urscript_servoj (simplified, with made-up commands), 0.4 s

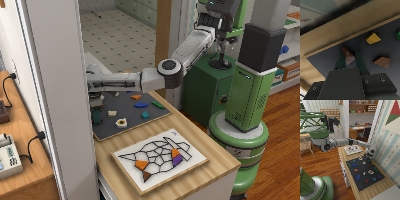R joints -30 73 90 68 -74 -84 -28, 893 -84 28, 0 0 -100, -20 -98 0, 30. Torso joints 448. Base. Camera 1259 920 818, -46 -70 -55, -84 54 3
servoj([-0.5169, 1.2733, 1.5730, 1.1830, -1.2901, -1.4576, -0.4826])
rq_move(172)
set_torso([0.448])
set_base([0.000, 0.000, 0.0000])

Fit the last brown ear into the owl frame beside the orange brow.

servoj([-0.5217, 1.2856, 1.5641, 1.1967, -1.2961, -1.4735, -0.4878])
rq_move(188)
